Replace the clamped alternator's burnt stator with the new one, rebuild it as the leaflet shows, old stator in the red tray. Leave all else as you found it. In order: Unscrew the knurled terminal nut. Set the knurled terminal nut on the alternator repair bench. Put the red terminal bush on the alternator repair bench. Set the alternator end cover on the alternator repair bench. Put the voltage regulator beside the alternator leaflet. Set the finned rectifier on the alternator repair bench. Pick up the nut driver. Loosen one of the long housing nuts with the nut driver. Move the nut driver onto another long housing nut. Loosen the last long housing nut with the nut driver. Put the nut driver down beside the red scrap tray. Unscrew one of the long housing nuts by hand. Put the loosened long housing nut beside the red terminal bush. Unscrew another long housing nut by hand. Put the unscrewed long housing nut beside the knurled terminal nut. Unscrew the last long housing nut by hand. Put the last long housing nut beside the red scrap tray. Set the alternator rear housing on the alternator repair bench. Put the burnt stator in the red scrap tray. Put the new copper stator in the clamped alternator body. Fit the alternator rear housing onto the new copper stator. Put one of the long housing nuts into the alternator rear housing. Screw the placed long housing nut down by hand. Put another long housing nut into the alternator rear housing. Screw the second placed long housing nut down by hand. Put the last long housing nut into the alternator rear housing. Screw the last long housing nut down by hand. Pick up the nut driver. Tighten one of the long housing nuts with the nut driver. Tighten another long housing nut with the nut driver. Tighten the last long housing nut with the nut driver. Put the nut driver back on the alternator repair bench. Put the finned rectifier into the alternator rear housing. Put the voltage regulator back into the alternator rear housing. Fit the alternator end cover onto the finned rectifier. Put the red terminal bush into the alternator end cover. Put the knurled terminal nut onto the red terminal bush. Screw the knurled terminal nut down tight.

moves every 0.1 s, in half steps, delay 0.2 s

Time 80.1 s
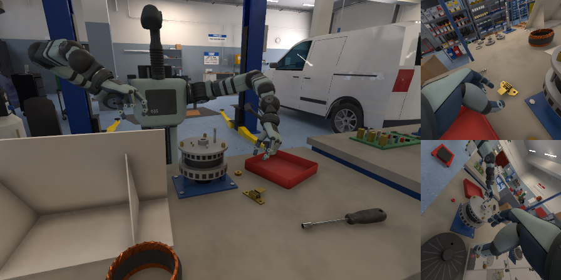C519 R438534414520598498597479490057t513505605i520575606m505574606r492534555e347489458 L540566413455587481462501593021t512484604i512437605m505464562r492466555e552511515

L500430571510520469500
L502430571510518469500
L500432571508518470500
L500436567506518470500
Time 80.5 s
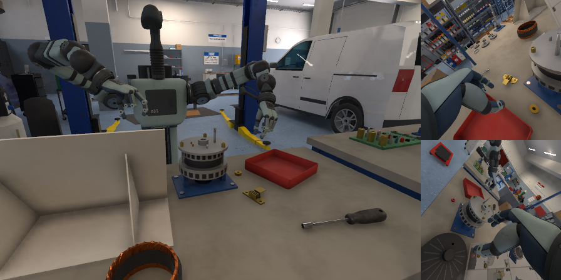C519 R438534415520598497597480490057t513505605i520575606m505574606r492534555e346489458 L541552428473596493476501597021t512484604i512437605m505464562r492466555e551501525

L500440561505518474500
L500454549504514481500
L501468535503508485500
L500484518
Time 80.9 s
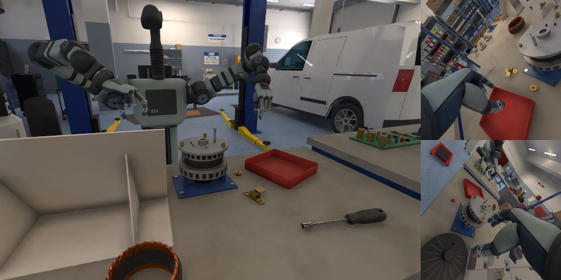C519 R438534415520598497597480490057t513505605i520575606m505574606r492534555e346489458 L542538442493600499489501599021t512484604i512437605m505464562r492466555e549494535

hold
L498498500500502500500
hold
hold
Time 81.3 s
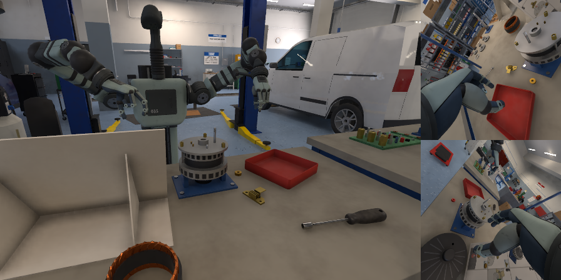C519 R438534415520598497597480490057t513505605i520575606m505574606r492534555e346489458 L543535447500600500493500600021t512484604i512437605m505464562r492466555e548492538

hold
Lt500503501i501496501m500500503r500500501
Lt500511502i501487502m499495519r500501512
Lt501519501i503481501m498476537r499490535
Lt501521498i505481498m498456537r498463545
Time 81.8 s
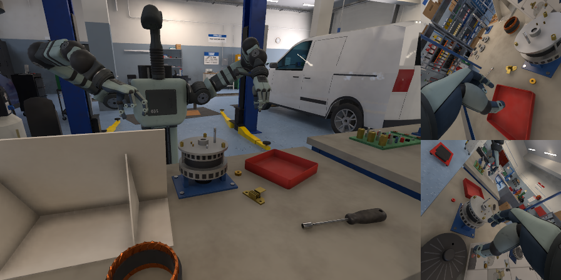C519 R438534415520598497597480490057t513505605i520575606m505574606r492534555e346489458 L543534447500600500494500600024t512486605i513435606m505464565r492467556e548492537

Lt501516497i504487497m498456522r498448533
Lm500468506r499458512
Lm501485500r500477500
Lr500489498
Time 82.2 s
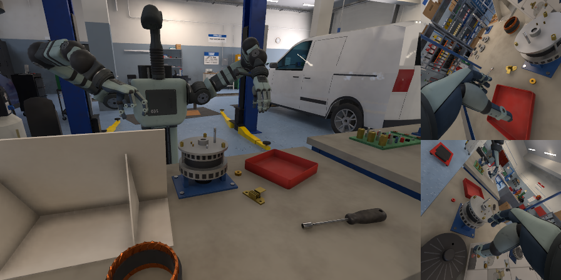C519 R438534415520598497597480490057t513505605i520575606m505574606r492534555e346489458 L543534447500600500494500600073t513507604i517416606m503426605r490436603e548492537

hold
Lm500499500 B506503500
B517507500
Lr500499500 B529512500
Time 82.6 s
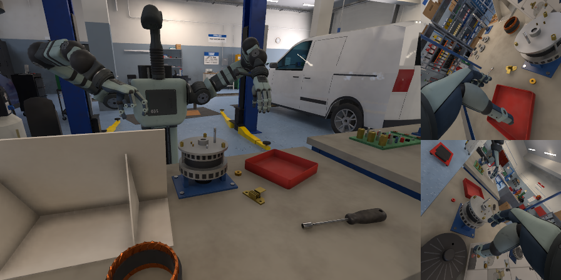C519 R438534415520598497597480490057t513505605i520575606m505574606r492534555e346489458 L543534447500600500494500600081t513511603i517415605m504411605r489411602e548492537

R507504494502500500500 B539516500
B547520500
B552522500
B553522501
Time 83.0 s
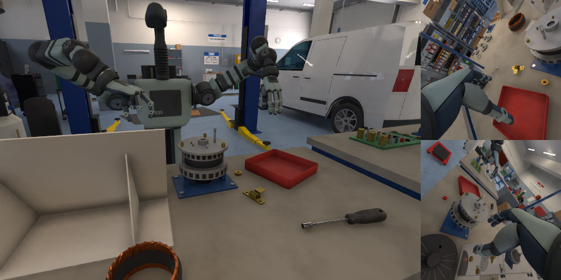C519 R445534407521598498597479490057t513505605i520575606m505574606r492534555e354489449 L550534438500600500493500600081t513511603i517415605m504411605r489410602e555492528

B552521501
B548520500
B540517500
B531513500
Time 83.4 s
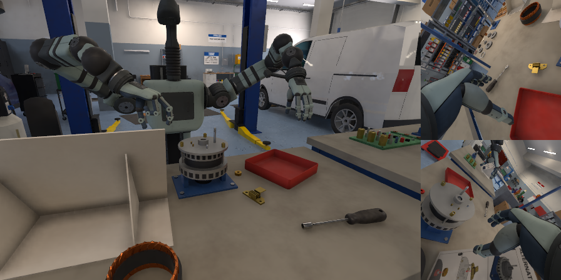C519 R462535388521598498597479490057t513505605i520575606m505574606r492534555e370489431 L567535420500600500493500600081t513511603i517415605m504411605r489410602e571492511

B519508500
B508503500
hold
hold
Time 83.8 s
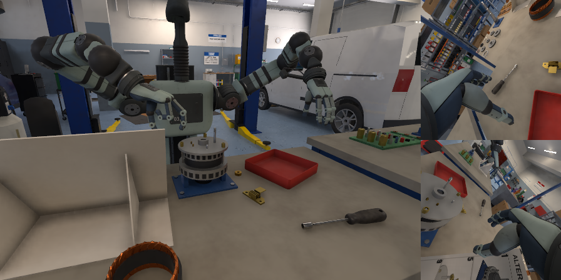C519 R473535377521598498597479490057t513505605i520575606m505574606r492534555e379489421 L577535408500600500493500600081t513511603i517415605m504411605r489410602e581492500

hold
hold
hold
hold
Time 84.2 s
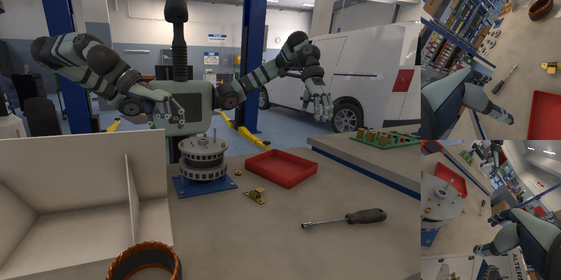C519 R471534378521598498597479490057t513505605i520575606m505574606r492534555e379489420 L576534409500600500493500600081t513511603i517415605m504411605r489410602e581492500

hold
hold
hold
L502502498t500499500i501498499r500501500
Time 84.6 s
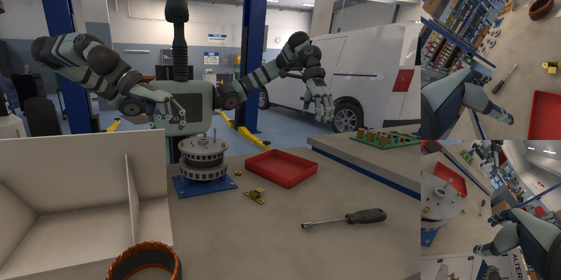C519 R472534377521598498597479490057t513505605i520575606m505574606r492534555e380489420 L576534409500600500493500600081t513511603i517415605m504411605r489410602e581492500

L510514488t500496501i501502500m500504500r500504500
L521530473500498500500t499493501i500505500m500507500r500508500
L534550458500496500500t499491501i500507499m500510500r500510500
L546562446500496500500t500490501i500505499m500510500r500510500
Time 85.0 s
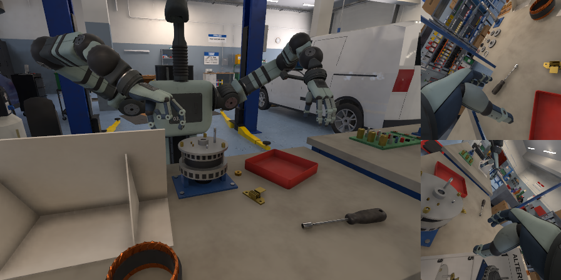C519 R472534377521598498597479490057t513505605i520575606m505574606r492534555e380489420 L578536407500600500493500600080t513508604i518418606m504413605r489413602e581492499

L551568439500496500500t500495500i500503498m500505500r500505500
L550568437498496498500t500496500i500499499m500505500r500505500
L551570439498496498500t500496500i500502500m500504500r500504500
L551568439498496498500t500497500i500501500m500501500
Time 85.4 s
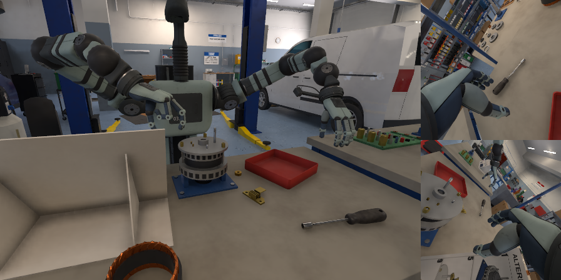C519 R472534377521598498597479490057t513505605i520575606m505574606r492534555e380489420 L587550395499600501490499600062t513499605i517425606m504423605r490423602e582495489

L548568437500496498500t500492500i500505500m500502500
L548570437500494500500t500498500i500501500
L547566439t500496500i500502500m500503500
L544560444498496498500t500502500i500499500m500501500
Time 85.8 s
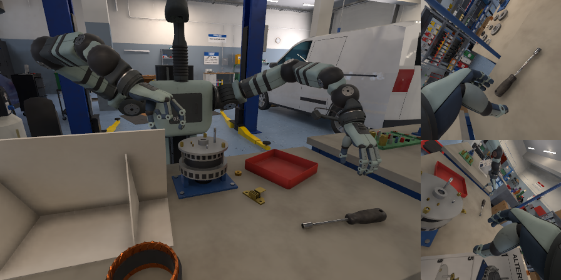C519 R472534377521598498597479490057t513505605i520575606m505574606r492534555e380489420 L598565381500600501488499599054t513493605i517428606m504426605r490426602e580501474

L534546456
L523532471
L512514487
hold
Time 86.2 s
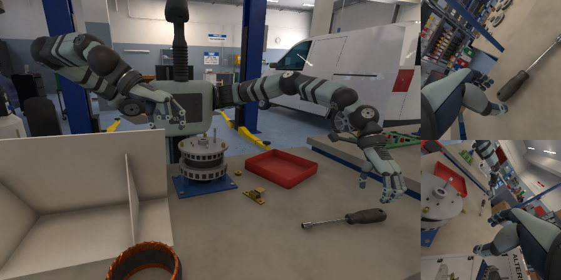C519 R472534377521598498597479490057t513505605i520575606m505574606r492534555e380489420 L606577370500600501485499599054t513494605i517427606m504427605r490426602e575512459

L498498502
hold
L498500502500498500500
hold
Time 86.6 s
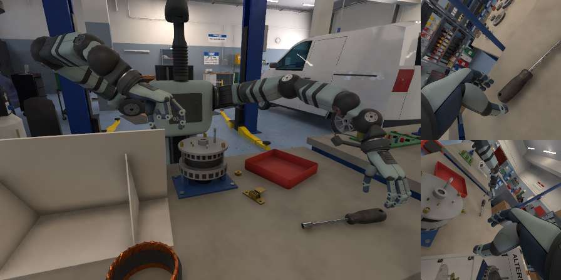C519 R472534377521598498597479490057t513505605i520575606m505574606r492534555e379489420 L607578369500600500485500599054t513494605i517427606m504427605r490426602e574515456

L496498503
hold
L496500503
L485512497
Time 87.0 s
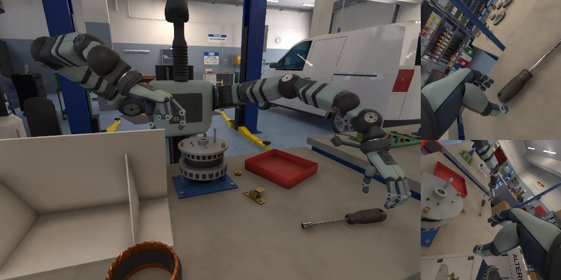C519 R472534377521598498597479490057t513505605i520575606m505574606r492534555e379489420 L607578369500600500484500599054t513494605i517427606m504427605r490426602e574515456

L472528492
L467538490
L476542493
L487540498
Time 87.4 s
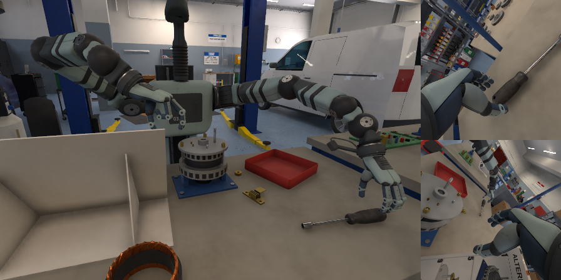C519 R472534377521598498597479490057t513505605i520575606m505574606r492534555e379489420 L604582368500600500484500599054t513494605i517427606m504427605r490426602e574516455

L494532501
L499518504
hold
hold
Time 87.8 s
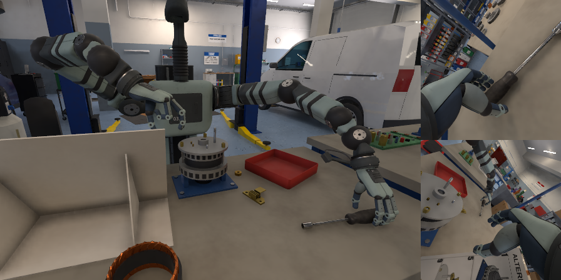C519 R472534377521598498597479490057t513505605i520575606m505574606r492534555e380489420 L601590367500600500484500599054t513494605i517427606m504427605r490426602e574519454

L498498502t500499500i500501500m500502500r500502500
Lt500496500i500504500m500505500r500505500
Lr500505500
Lt500496500i500504500m500505500r500505500
Lt500496500i500504500m500505500r500505500
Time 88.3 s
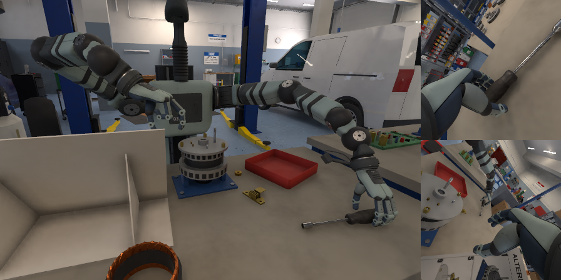C519 R472534377521598498597479490057t513505605i520575606m505574606r492534555e379489420 L601590367500600500484500599052t513493605i517428606m504429605r490429602e574520454

Lt500496500i500505500m500505500r500505500
Lt500496500i500505500m500505500r500505500
Lt500496500i500505500m500505500r500505500
Lt500496500i500506500m500505500r500505500
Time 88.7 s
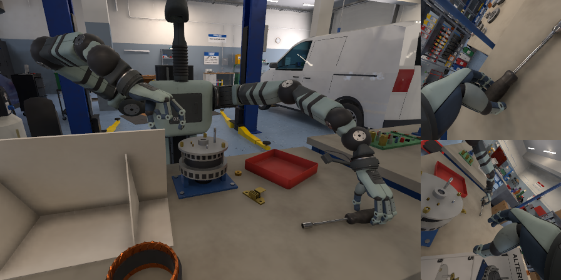C519 R472534377521598498597479490057t513505605i520575606m505574606r492534555e379489420 L601590367500600500484500599040t513488605i517435606m504436605r490436602e574520454

Lt500495500i500506500m500505500r500505500
Lt500495500i500506500m500505500r500505500
Lt500499500i500502500m500501500r500505500
Lt501487497i500507498m500503498r500502500
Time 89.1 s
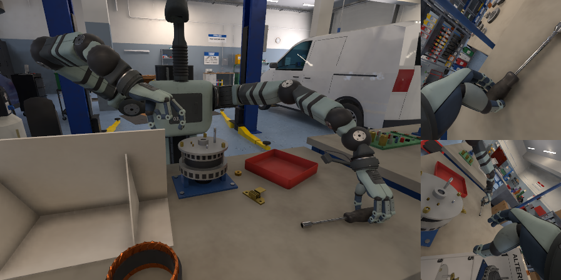C519 R472534377521598498597479490057t513505605i520575606m505574606r492534555e379489420 L601590367500600500484500599030t513484605i517441606m504441606r490441602e574520454

Lt502474492i500513496m500507497r500503499
L498500502t503465486i500518493m500510496r500505498
Lt503467487
Lt503467487i499520493m500511496
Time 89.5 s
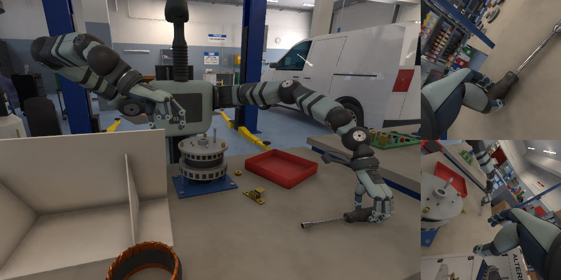C519 R472534377521598498597479490057t513505605i520575606m505574606r492534555e379489420 L601590367500600500484500599027t513482604i518443605m504442605r489443602e574520454

hold
hold
L496474503t502467487r501505499
L493448506
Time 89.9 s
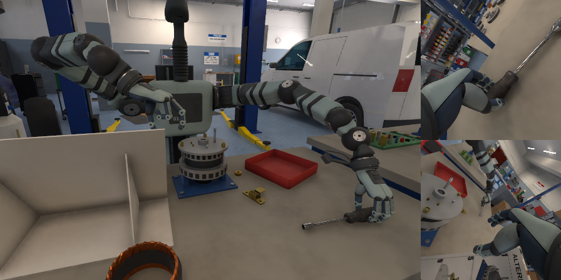C519 R472534377521598498597479490057t513505605i520575606m505574606r492534555e379489420 L601590367500600500484500599026t514481604i518443605m503442605r489443602e574520454

L479424517e507454523
L462412526e512446538
L450404533
L444406536
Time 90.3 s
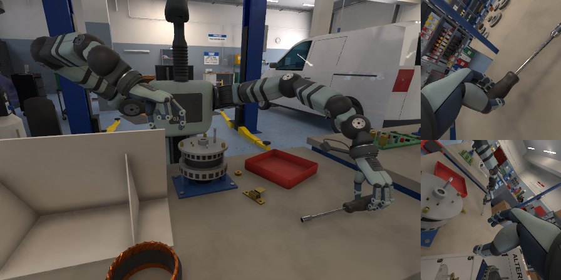C519 R472534377521598498597479490057t513505605i520575606m505574606r492534555e379489420 L599580369500600500484500599026t514481604i518443605m503442605r490443602e574514457

L444410536
L446410536
L444410536500500502500
L444408536
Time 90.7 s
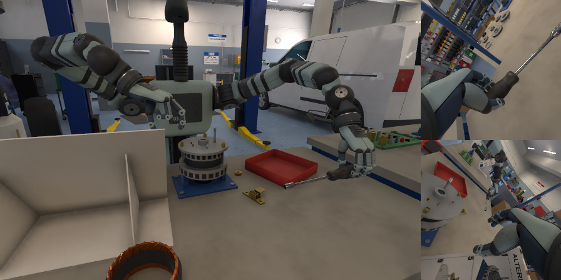C519 R472534377521598498597479490057t513505605i520575606m505574606r492534555e379489420 L588560376501600500484500599026t514481604i518443605m503442605r490443602e576501467

L444408536
L442408536
L444410536
L444410536e477464517
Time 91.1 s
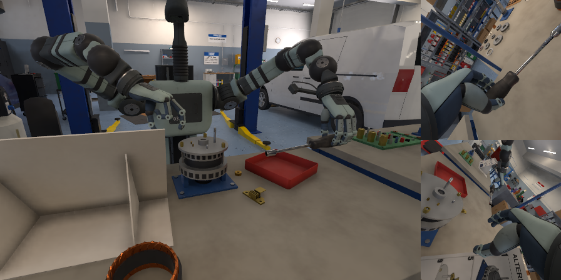C519 R472534377521598498597479490057t513505605i520575606m505574606r492534555e380489420 L576541383500600500484500599026t514481604i518443605m503442605r490443602e574490475

L446414534
L452420532t501467487
L461436526
L471454518
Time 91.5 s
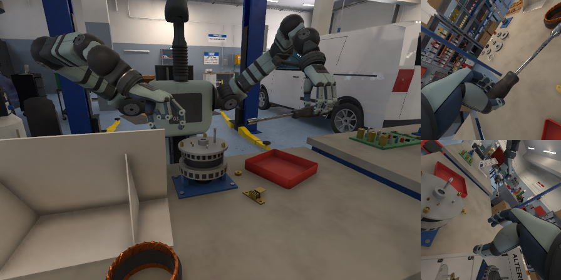C519 R472534377521598498597479490057t513505605i520575606m505574606r492534555e380489420 L565523390500600500484500599026t514481604i518443605m503442605r490443602e569482481

L486476511
hold
hold
hold
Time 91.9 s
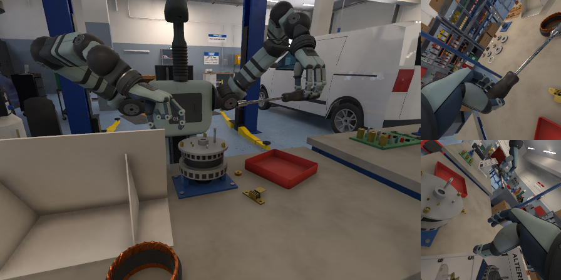C519 R472534377521598498597479490057t513505605i520575606m505574606r492534555e380489420 L560515393500600500484500599026t514481604i518443605m503442605r490443602e565477483

B499500500
B493497500
B481493500
Lt500467487m501510497 B467487499
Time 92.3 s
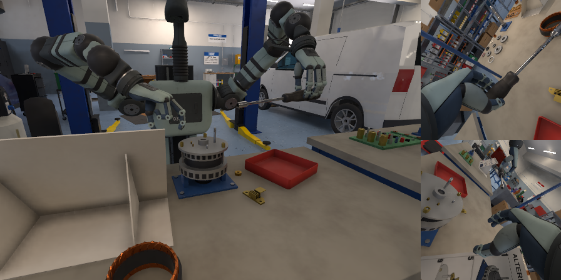C519 R472534377521598498597479490057t513505605i520575606m505574606r492534555e380489420 L560515393500600500484500599026t514481604i518443605m503442605r490443602e565477483

B455483499
L490490510 B447480499
B443479498
B443479498
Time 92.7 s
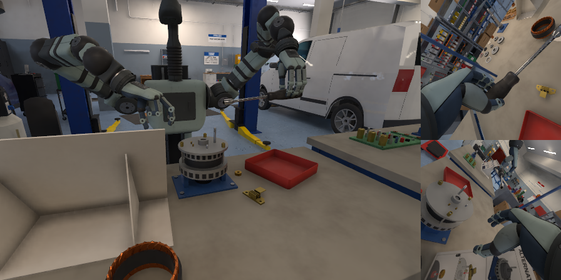C519 R464534387521598498597479490057t513505605i520575606m505574606r492534555e370489431 L552516403500600500484500599026t513481604i518443605m504442605r490443602e557477494

B447480499
B454482499
B464486499
B478492499
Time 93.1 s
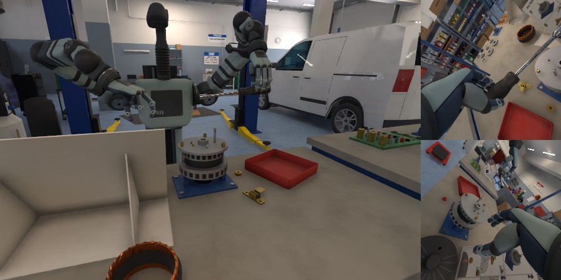C519 R445534409521598498597479489057t513505605i520575606m505574606r492534555e355489450 L533515424500600500485500599026t513481604i518443605m504442605r490443602e541477512

L504502499500500502500 B491497500
L507504496
hold
hold
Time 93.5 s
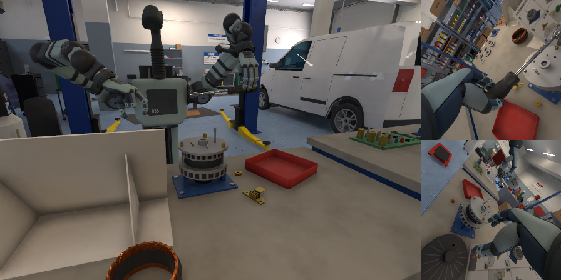C519 R439534416521598498597479489057t513505605i520575606m505574606r492534555e348489459 L527515431500600500485500599026t513481604i518443605m504442605r490443602e533477520

hold
hold
hold
hold
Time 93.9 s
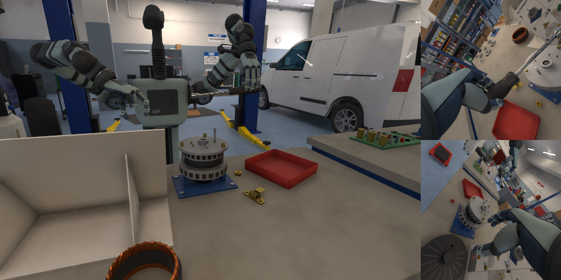C519 R439534415521598498597479489057t513505605i520575606m505574606r492534555e348489459 L528515430500600500485500599026t513481604i518443605m504442605r490443602e534477520

Lr501506498
hold
hold
L497496505499502496500
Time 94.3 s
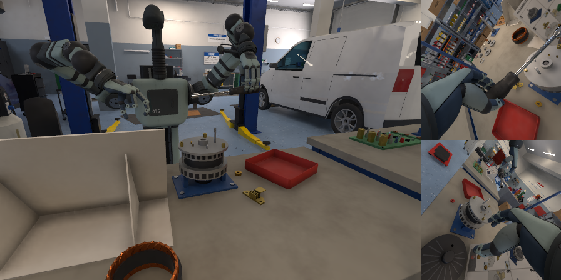C519 R439534415521598498597479489057t513505605i520575606m505574606r492534555e348489459 L528515430500600500485500599026t513481604i518443605m504442605r490443602e534477520

L495496505496508491500
L491498506494512483500
L489496508491516477500
L488496511490520473500
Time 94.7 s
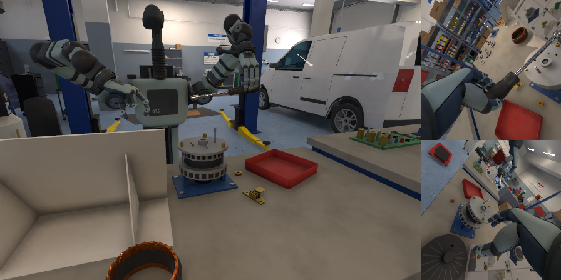C519 R439534415521598498597479489057t513505605i520575606m505574606r492534555e348489459 L528515431503600499487501599026t513481604i518443605m504442605r490443602e534477521

L486496511488520474500
L486496511487520474500
L486498511487522474500
L488498511484522473500
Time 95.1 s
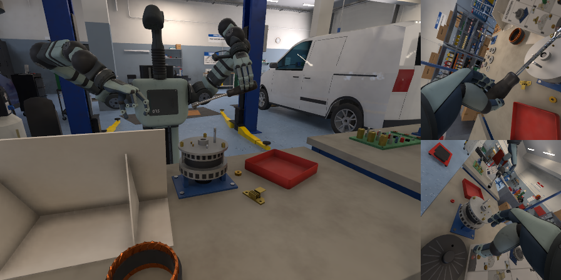C519 R439534415521598498597479489057t513505605i520575606m505574606r492534555e348489459 L526515432523597489504510599026t513481604i518443605m504442605r490443602e534476525

L488498511485522475500e521516520
L488498511483520475500e528524515
L488500513483520475500e533532512
L488498513481522477500e535536511
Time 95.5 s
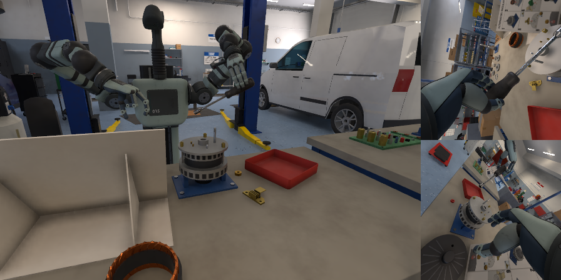C519 R439534415521598498597479489057t513505605i520575606m505574606r492534555e348489459 L524514433538589474522519596026t513481604i518443605m504442605r490443602e538478531

L488498513479522478500e532536516
L490498512479520478500e529534521
L490500512479520478500
L490500510478522480500
